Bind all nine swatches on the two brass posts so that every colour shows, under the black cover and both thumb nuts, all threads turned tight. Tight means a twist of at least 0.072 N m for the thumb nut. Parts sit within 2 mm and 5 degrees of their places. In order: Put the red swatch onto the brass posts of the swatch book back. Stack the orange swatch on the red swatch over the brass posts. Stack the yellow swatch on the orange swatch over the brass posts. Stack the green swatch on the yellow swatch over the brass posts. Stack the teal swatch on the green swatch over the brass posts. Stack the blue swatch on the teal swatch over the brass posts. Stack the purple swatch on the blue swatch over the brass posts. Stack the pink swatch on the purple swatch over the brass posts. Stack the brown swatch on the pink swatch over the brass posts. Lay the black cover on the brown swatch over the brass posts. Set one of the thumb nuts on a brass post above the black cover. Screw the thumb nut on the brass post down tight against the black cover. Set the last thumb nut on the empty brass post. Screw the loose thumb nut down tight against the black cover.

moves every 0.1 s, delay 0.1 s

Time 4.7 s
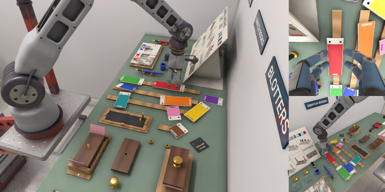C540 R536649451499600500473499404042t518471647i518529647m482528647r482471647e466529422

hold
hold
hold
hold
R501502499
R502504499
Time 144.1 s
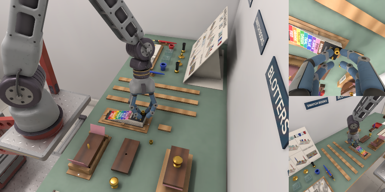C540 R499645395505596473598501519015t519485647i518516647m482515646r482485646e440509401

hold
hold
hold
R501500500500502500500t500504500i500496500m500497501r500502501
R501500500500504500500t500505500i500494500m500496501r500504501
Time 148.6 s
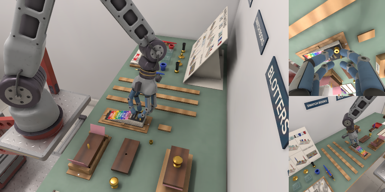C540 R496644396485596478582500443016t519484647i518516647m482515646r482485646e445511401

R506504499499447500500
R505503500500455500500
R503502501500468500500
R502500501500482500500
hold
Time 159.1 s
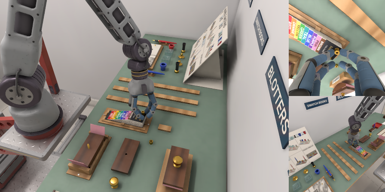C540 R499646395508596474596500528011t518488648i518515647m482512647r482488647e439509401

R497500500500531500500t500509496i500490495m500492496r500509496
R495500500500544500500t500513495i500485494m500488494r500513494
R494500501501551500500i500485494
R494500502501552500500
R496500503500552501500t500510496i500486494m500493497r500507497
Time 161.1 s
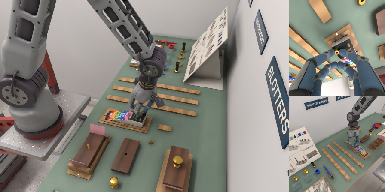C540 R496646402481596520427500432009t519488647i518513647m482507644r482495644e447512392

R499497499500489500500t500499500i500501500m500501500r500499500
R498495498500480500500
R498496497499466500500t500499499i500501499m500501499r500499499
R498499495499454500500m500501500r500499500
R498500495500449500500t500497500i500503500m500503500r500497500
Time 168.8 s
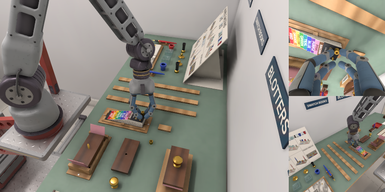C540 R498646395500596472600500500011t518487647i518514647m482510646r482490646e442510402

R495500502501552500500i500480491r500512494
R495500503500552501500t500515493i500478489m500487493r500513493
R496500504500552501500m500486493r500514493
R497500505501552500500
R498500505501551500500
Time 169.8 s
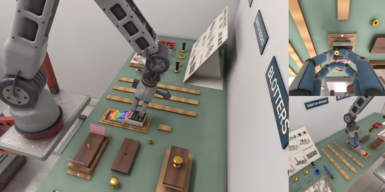C540 R495646401475596511462500408008t518488646i518512646m482506643r482495643e449513394

R502499502500526500500
R501499501500513500500
R500500500500504500500
hold
hold
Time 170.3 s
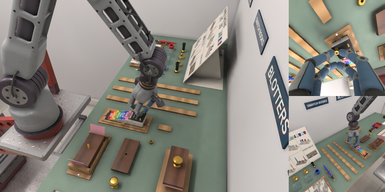C540 R496646402481596520426500432008t518488646i518512646m482506643r482495643e447512392

R500499500500498500500t500511495i499483492m500490495r500511495
R500499500500496500500t500504499i500494498m500496499r500504499
R500497499500489500500t500499500i500501500m500501500r500499500
R499495498500479500500
R497496497500466500500t500499499r500499499
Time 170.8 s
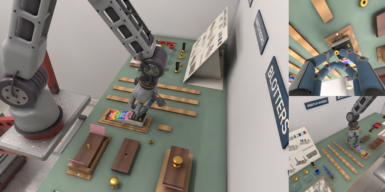C540 R496645402480596519432500426011t518487647i518513647m482507644r482494644e447512392

R497498496499454500500i500501500m500501500
R499500495499449500500t500499500m500503501r500497501
R499500494500448500500t500499501i500502500m500505502r500495502
R501500494500448500500m500506502r500494502
R502500495499448500500t500499500m500505502r500495502
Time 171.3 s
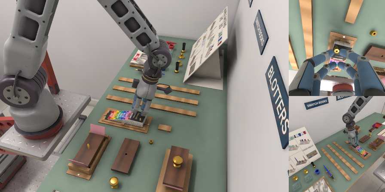C540 R494644399473596498508500400013t518486646i518514646m482510644r482491644e448513397

R503500495499449500500t500499500m500504501r500496501
R503500496500449500500
R504501496500448499500
R505501497500448499500
R505503499500448500500
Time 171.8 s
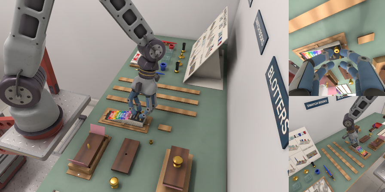C540 R497644396487596476587500451015t518485646i518515646m482515646r482485646e445511401

R505504500499451500500
R504503500499461500500
R503501501500473500500
R501500500500487500500
R500500500500496500500
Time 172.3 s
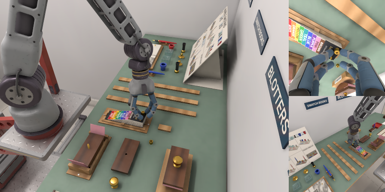C540 R500646395508596473596500528015t518485646i518516646m482515646r482485646e439509401

hold
hold
R500500500500502500500t500501500i500499500
R500500500500505500500t500505500i500495500m500496500r500504500
R499500500500512500500
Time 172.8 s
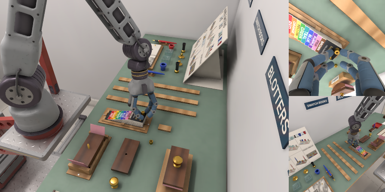C540 R500646395508596474595500531015t518485646i518516646m482515646r482485646e439509401

R497500499500521500500t500504500i500495500
R496500499501535500500i500496498m500498499r500502499
R495501500501548500500t500508496i500487494m500490496r500509496
R494501502500553500500t500514493i500479490m500483492r500516492
R495500503500554501500r500515493
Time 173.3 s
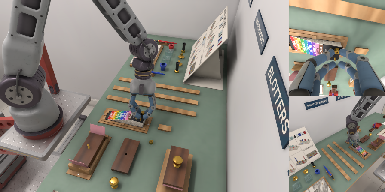C540 R498646395494596474598500479010t518488647i518513647m482510645r482490645e443510401

R496500503500554501500t500514494i500479491
R496500504500554500500r500512495
R497499505500554500500
R499500506501554500500i500480491r500511495
R500500506501554500500
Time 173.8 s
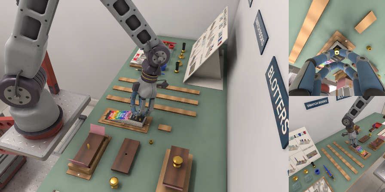C540 R495646398474596491533500406008t518488647i518513646m482506643r482494643e449513398

R501499506500554500500t500513494i500481491m500490495r500510495
R502500505500554500500i500482492m500491496
R503500505501554500500r500509496
R504500504501554500500
R504499503500552500500
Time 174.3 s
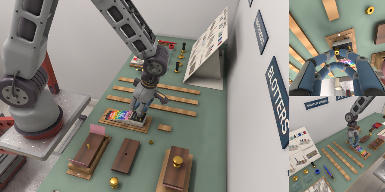C540 R496646402479596518437500423009t518488647i518513646m482506644r482494643e448512392

R503499502500541500500
R502500501500528500500t501512495m500491496
R502500500500514500500
Ri500483493
Rr500508496
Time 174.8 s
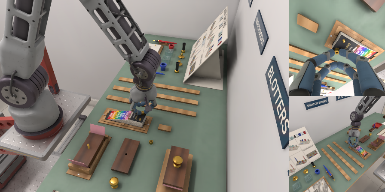C540 R498646403494596527403500478009t518488647i518513646m482506644r482494644e443510390

R500500500500500500500m500492496
Rt500509496i500487495m500494497r500506497
R500499500500499500500t500503499i500496499m500498499r500502499
R500499500500496500500t500499500i500501500m500501500r500499500
R499497500500488500500
R497495500500478500500t500499500m500501500r500499500
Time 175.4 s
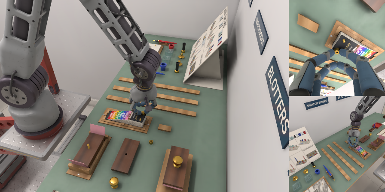C540 R498646403493596527403500475011t518487647i518514647m482507644r482493644e444510390

R496496498500463500500t500499500i500500499m500501500r500499500
R496499497499451500500t500498500i500502500m500503501r500497501
R496500496499446500500i500502500m500505502r500495502
R496500495500445500500i500501500m500506502r500494502
R498500494500444500500r500495502
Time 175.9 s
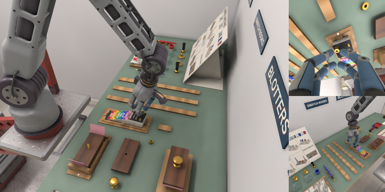C540 R495644402477596515444500417015t518485647i518515647m482510645r482490645e447512393

R499500494500444500500m500503501
R500501494500445500500m500502501r500498501
R502501495499445500500
R503500495499444499500m500501500r500499500
R503500495500444499500
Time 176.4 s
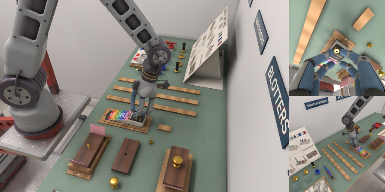C540 R495644397475596488544500410015t518485647i518516646m482515647r482485647e448513399

R504500496500445500500
R505500498499445500500
R506500499499445500500
R506499500500446500500
R506500500503450500500
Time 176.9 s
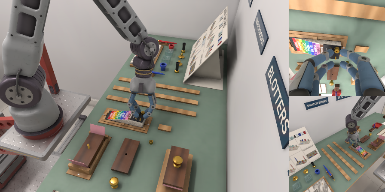C540 R498644395498596472600500494015t518485647i518516646m482515647r482485647e441509402

R505500501505455501500
R505501501505459503500
R505501502505462505500
R504501502505465506500
R504501502505465506500
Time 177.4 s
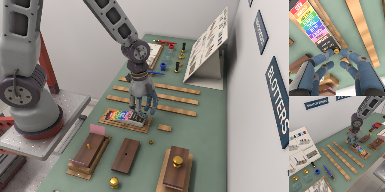C540 R502645396512598486572501570015t518485647i518516646m482515647r482485647e436507398

R504501504503460505500
R503501506502455505500
R501501507500452504500
R500501507500449501500
R499502508500446500500
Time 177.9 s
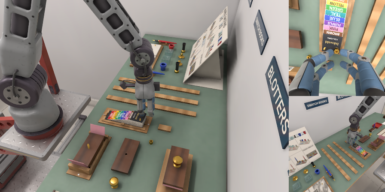C540 R503645399507600500503500600015t518485647i518516646m482515647r482485647e439508396

R497504507499445500500
R496504506499452500500
R496502504500465500500
R498501502500480500500
R499500500500492500500
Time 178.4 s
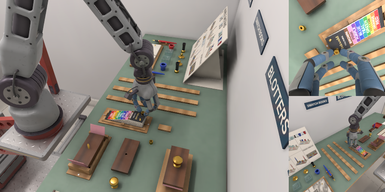C540 R501647403505600505424500565015t518485647i518516646m482515647r482485647e440509396

hold
hold
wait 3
R500500499
hold
hold
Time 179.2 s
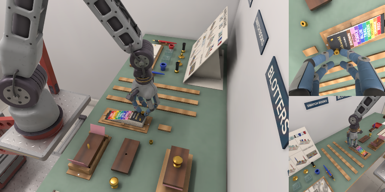C540 R501647403504600506420500560015t518485647i518516646m482515647r482485647e440509396

hold
Rt500504500i500497500m500497500r500504500
Rt500503499i500497499m500497499r500504499
Rt500507498i500491497m500491497r500509497
Rt500510495i500485494m500486494r500514494
Rt500511495i500485493m500487494r500513494
Ri500485494m500491496r500509496
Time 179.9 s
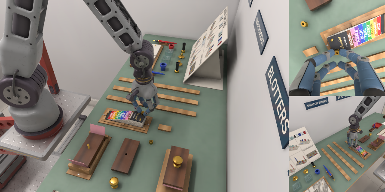C540 R501647402504600506420500560010t518488646i518513646m482507644r482493644e440509396

Rt500509496i500486494m500493497r500507497
Ri500487495
Rt500509497m500494498r500506498
Rt500515493i500479490m500486493r500514493
Rt500522489i500469483m500476486r500524486
R501500500500503500500t500523488i500468482m500476485r500524485
R501500499500508500500i500468482m500475485r500524485
R502500499500515500500
R502500498500523500500
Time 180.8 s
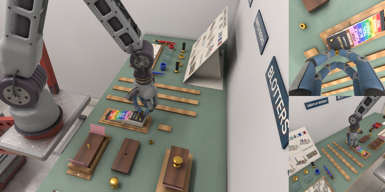C540 R502647402505600505425500567008t518489646i518512646m482505643r482495643e441509396

R503500497500528500500
R503499496500530500500
R502500497500526500500
R501500498500519500500
R500500498500512500500
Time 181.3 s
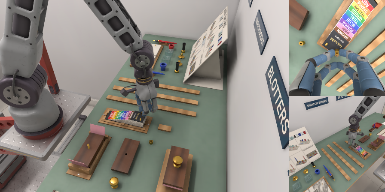C540 R503647401507600502465500594008t518489646i518512646m482505643r482495643e441509396

hold
hold
hold
R500500500500505500500
R501500499500511500500
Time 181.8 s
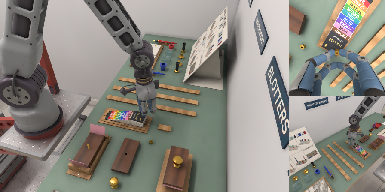C540 R503647400507600502473500596008t518489646i518512646m482505643r482495643e440509396

R501500497501519500500
R500500496501524500500
R500499497500521500500
R500500498500515500500
R500500499500508500500
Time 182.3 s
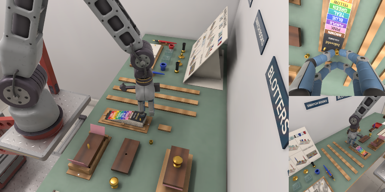C540 R503647399507600500507500600008t518489646i518512646m482505643r482495643e440509396

hold
hold
R500500499500506500500
R500500498500512500500
R500500499500509500500
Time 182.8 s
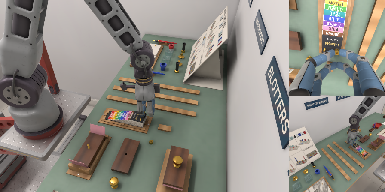C540 R503647398507600499517500599008t518489646i518512646m482505643r482495643e440509396

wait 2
Rt501517492i499475488m500481490r500519490
Rt500506498i500491497m500493497r500507497
Rt500499500i500500501m500499500r500499500
Ri500501500m500501500
Rt500500499
R500500500t500500499i500500499m500501499r500500499
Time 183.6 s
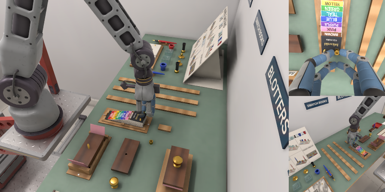C540 R503647398507600498522500598011t518487647i518514647m482506644r482493644e440509396

Rt500498499i500502499m500502499r500498499
Rt500493500i500507500m500508501r500492501
Rt501493500i500507500m500510502r500490502
Rt501496501i500504501m500509503r500491503
Rm500506502r500494502
Ri500499500r500496501
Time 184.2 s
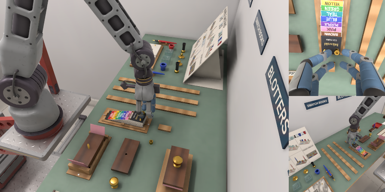C540 R503647398507600498522500598025t518480646i518521646m482516645r482484645e440509396

Rm500502501
hold
Rm500501500
R500499500
R500498500
R500490499
R501483497
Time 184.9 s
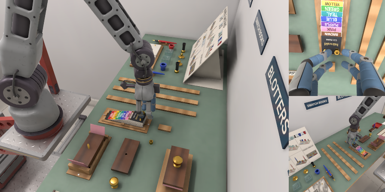C540 R503646398507600498522500598024t519480647i518520646m482520646r482480646e440509396

R503482490500497500500
R506488480500493500500
R509503466500488501500
R513517456500485500500
R514525454500485500500
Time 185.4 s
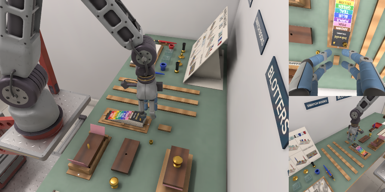C540 R505641389507600499512500599024t519480647i518520646m482520646r482480646e437507392

R511525460499487500500
R508519474499491500500
R503509487499495500500
R501503495
hold
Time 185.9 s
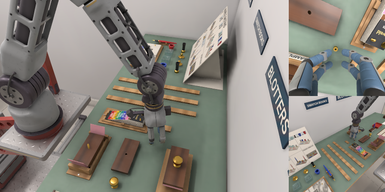C540 R510651372506600501492500600024t519480647i518520646m482520646r482480646e449513383

hold
hold
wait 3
R500502500
R500504500
R499506500
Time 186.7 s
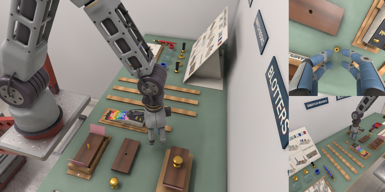C540 R510652371507600500492500600024t519480647i518520646m482520646r482480646e449514383

R499508500
R500509499
R501509499
R501507500
R500504501
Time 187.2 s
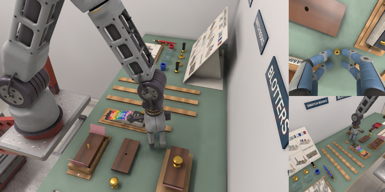C540 R510656371507600500492500600024t519480647i518520646m482520646r482480646e452515382

R500502500
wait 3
Rt500504500i500497500m500497500r500503500
Rt500505500i500496500m500495500r500505500
Rt500505500i500496500
Rt500505500i500496500m500495500r500505500
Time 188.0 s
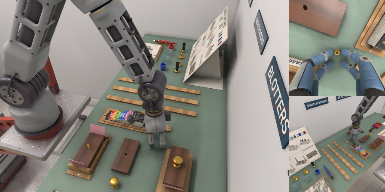C540 R510657371507600500492500600018t519484647i518517646m482517646r482483646e453516382

Rt500504500i500496500m500496500r500505500
Ri500496500
Rt500503499i500496499m500496499r500504499
Rt500507497i500491497m500492497r500507497
Rt500509496i500489495m500490495r500509495
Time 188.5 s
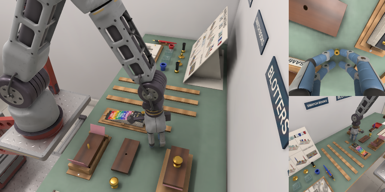C540 R510657371506600500492500600011t519487647i518514647m482511646r482489646e453516382

Rt500507497i500490496m500493497r500507497
R500500500t500507497i500490496
Rt500508497i500489496m500496498
Rm500495498r500505498
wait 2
Rt500507498i500490497m500496499r500504499
hold
Rm500497499r500503499
Rt500505498i500492497m500498499r500502499
Rt500504498i500494498m500499500r500500499
R499498501500499499500t500503499i500496499m500502501r500498501
R499494503t500502499m500503501r500497501
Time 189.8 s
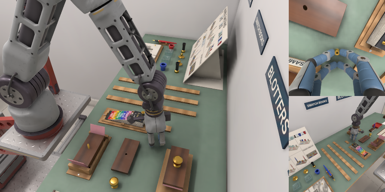C540 R510657371507600500492500600010t519488647i518514647m482507644r482493644e453516382

R497484510500496500500r500498501
R494472519500493500500i500496498
R490467528500489500500t500503499
R488470535500486500500t500504499i500495498m500498500r500501500
R489481536501486500500t500505498i500494498m500497499r500502499
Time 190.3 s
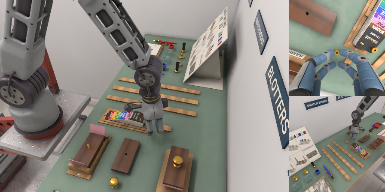C540 R508646379507600501481500598011t519487647i518514647m482509645r482491645e443510387

R490495532501488501500r500503499
R493504522500492501500m500499499r500501499
R496505513500496500500t500504499
R498503505501498500500t500503499
hold
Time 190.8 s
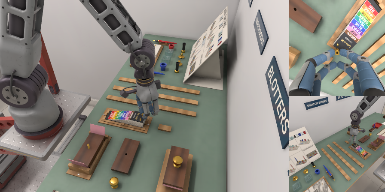C540 R503643393507600502463500593010t519488647i518514647m482507645r482492644e437508393

R500500500t500504498
hold
hold
Ri500493498m500499500r500501500
Rt500505498i500492497m500498499r500502499
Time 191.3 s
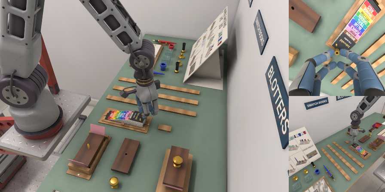C540 R503643394507600503463500593010t519488647i518514647m482507645r482492644e438508393

Rt500506498i500491497m500497499r500503499
Ri500492497
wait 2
R499501500t500505498i500493497m500499500r500501500
R497501498t500504498
R495501497i500494498m500500501r500500501
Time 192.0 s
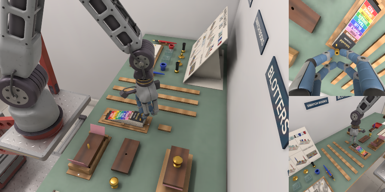C540 R503643394507600503463500593010t519488647i518514646m482507645r482493644e438508393

R495501497
R496502498m500499500r500501500
R497503498m500499499
R498504499
R499505500t500504499m500500499r500500499
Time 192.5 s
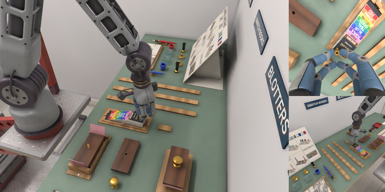C540 R501644392507600503463500593010t519488646i518514646m482507645r482492645e437507392

R499505500
R500506500
R500504500m500499500r500501500
R500502500
R500500500
